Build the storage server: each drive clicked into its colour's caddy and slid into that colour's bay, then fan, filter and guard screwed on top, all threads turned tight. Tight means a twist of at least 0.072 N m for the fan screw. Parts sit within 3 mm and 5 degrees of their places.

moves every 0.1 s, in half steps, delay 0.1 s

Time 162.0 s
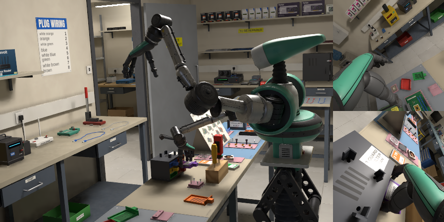C510 R514673800502600498549501587071t515504625i524589625m506589625r490543556l478542551e582598780 L471534655500600500592500460096t515512623i521394624m504394625r487393622l472396602e524553607

hold
Rt501527498i499486500m500487499
Rt500505500i500498500m500498500
Rt500499500i500501500m500501500
Rt500499500i500501500m500501500
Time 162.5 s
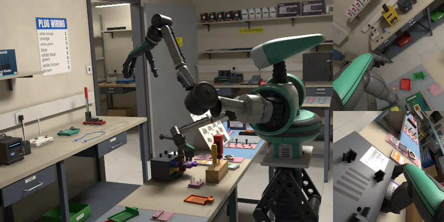C510 R514673800502600498549501587074t515502625i524590625m506591625r490543556l478542551e582598780 L471534655500600500592500460096t515512623i521394624m504394625r487393622l472396602e524553607

Rt500499500i500502500m500502500
Rt500498500i500502500m500503500
Rt500497500i500503500m500503500
Rt500498500r500498503l500499501
R500496500r500498506l501498505
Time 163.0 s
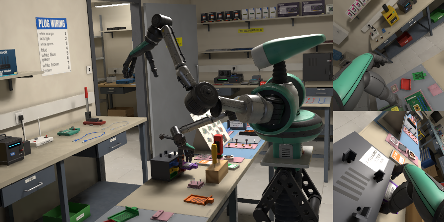C510 R514673800502600498549501587080t515499625i524593625m506594625r490543556l478542551e582598781 L471534655500600500592500460096t515512623i521394624m504394625r487393622l472396602e524553607

R500484500r500499505l501497505e502486509
R506472493r500500503l501499506
R516468477500500502500r500500502l500499504
R528474457501500502500r500500502l500500503
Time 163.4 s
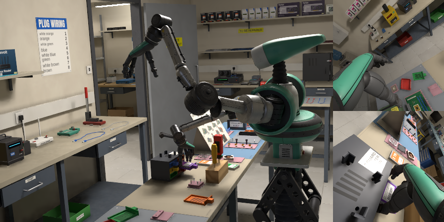C510 R515669799502600498549501587081t515499625i524594625m506594625r490541562l479539557e584595784 L471534655500600500592500460096t515512623i521394624m504394625r487393622l472396602e524553607

R542486442501500502500r500500502l500500502
R549498429501500502500r500500502
R552502426r500500502
R544510432500498502500e520510511
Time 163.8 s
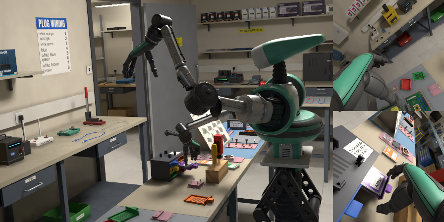C510 R524666787499600499548501587081t515499625i524594625m506594625r490541564l478539559e591597789 L471534655500600500592500460096t515512623i521394624m504394625r487393622l472396602e524553607

R532528452
R515540473500500500500
R499536494501500502500
R486520507503500505500
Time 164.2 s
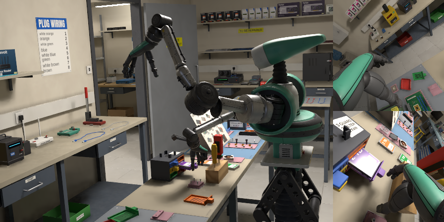C510 R529672778498600500548501588081t515499625i524594625m506594625r490541565l479539559e592600789 L471534655500600500592500460096t515512623i521394624m504394625r487393622l472396602e524553607

R483506510
R481496510503500505500
R472492514503500507500
R465494519504500509500
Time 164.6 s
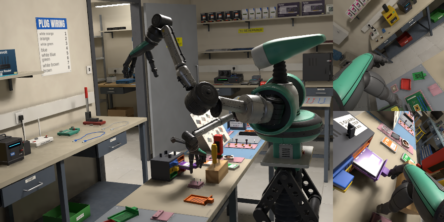C510 R526673780495600502548501588081t515499625i523594625m506594625r490541565l479539559e590600787 L471534655500600500592500460096t515512623i521394624m504394625r487393622l472396602e524553607

R458498523504498509500
R455500526506498510500
R458502523504500509500
R467500519504500507500e483494486
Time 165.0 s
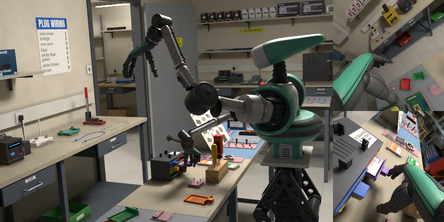C510 R517673785489599505548501588081t515499625i524594625m506594625r490541565l479539559e587600784 L471534655500600500592500460096t515512623i521394624m504394625r487393622l472396602e524553607

R476500513503500505500e486492491
R486500509503500505500
R493502504
hold
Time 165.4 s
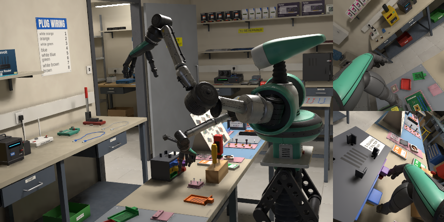C510 R512673788485599507548501588081t515499625i524594625m506594625r490541565l479539559e585599782 L471534655500600500592500460096t515512623i521394624m504394625r487393622l472396602e524553607

hold
hold
R518494500t500501500
R536488504499498498500
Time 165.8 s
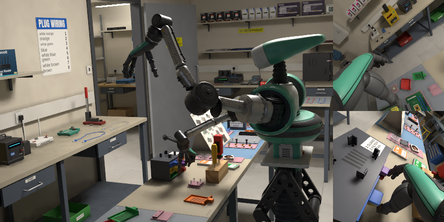C510 R513673788485599507548501588081t515499625i524594625m506594625r490541565l479539559e586599784 L471534655500600500592500460096t515512623i521394624m504394625r487393622l472396602e524553607

R547490529
R550494557497500495500
R557496581496500493500
R561496592496498491500e557478546
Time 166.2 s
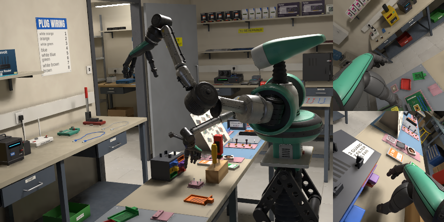C510 R524671798488599505548501588080t515500625i524594625m506594625r490541565l479539559e596597793 L471534655500600500592500460096t515512623i521394624m504394625r487393622l472396602e524553607

R562496596496498491500e558476542
R562494596497498493500e557476538
R561494592497500493500
R559494590497500493500
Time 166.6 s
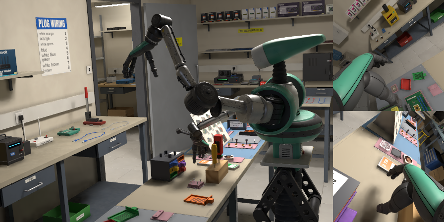C510 R536671818493600503547501589080t515500625i524594625m506594625r490541565l479539559e608592801 L471534655500600500592500460096t515512623i521394624m504394625r487393622l472396602e524553607

R555496583497498493500
R550498575497498493500
R541498563497500495500
R535496553499500496500
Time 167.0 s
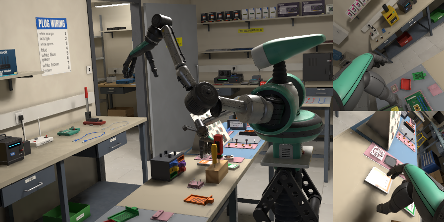C510 R547670834498600500546501589080t515500625i524594625m506594625r490541565l479539559e616591804 L471534655500600500592500460096t515512623i521394624m504394625r487393622l472396602e524553607

R527496541499500496500
R520498529
R510498517
hold
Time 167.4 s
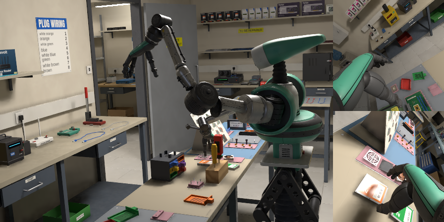C510 R551670841500600500546500589080t515500625i524594625m506594625r490541565l479539559e619590805 L471534655500600500592500460096t515512623i521394624m504394625r487393622l472396602e524553607

hold
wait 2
R493518503
R488536506
R488548507e468518486
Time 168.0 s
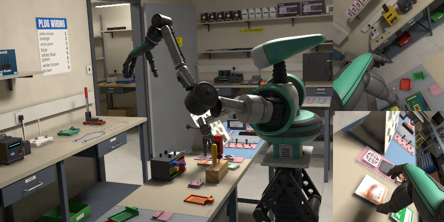C510 R550672841500600500546500589080t515500625i524594625m506594625r490541565l479539559e616592804 L471534655500600500592500460096t515512623i521394624m504394625r487393622l472396602e524553607

R488550507e464518486
R490546506
R496540501
R500530500
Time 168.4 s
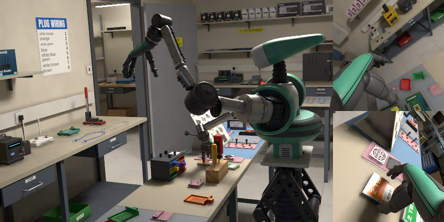C510 R548682843500600500546500589080t515500625i524594625m506594625r490541565l479539559e610596801 L471534655500600500592500460096t515512623i521394624m504394625r487393622l472396602e524553607

R500522500
hold
hold
hold
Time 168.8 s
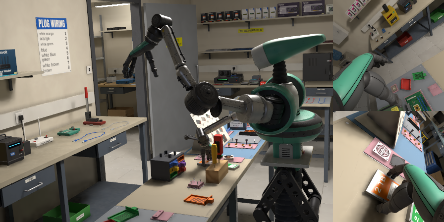C510 R548686843500600500546500589080t515500625i524594625m506594625r490541565l479539559e609597800 L471534655500600500592500460096t515512623i521394624m504394625r487393622l472396602e524553607

Rt500505500i500494500m500494500
Rt500510500i500488500m500489500
Rt500511500i500488500m500488500
R500500500t500506500i500499500m500499500
Rt500514500i499495500m500496499r500500499l500500499
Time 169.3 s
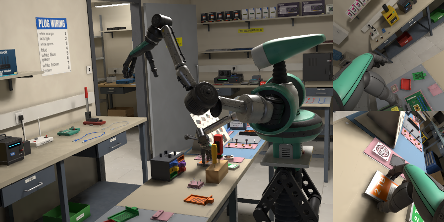C510 R548686843500600500546500589067t515505624i524586625m506586625r490541565l479539559e609597800 L471534655500600500592500460096t515512623i521394624m504394625r487393622l472396602e524553607

Rt502529497i498488500m500489498r500500497l501500497
Rt503539493i498480498m499481496
Rr500500497
Rt503539492i499477498m499479496r500500497l501500498
Rm500479496l500500498
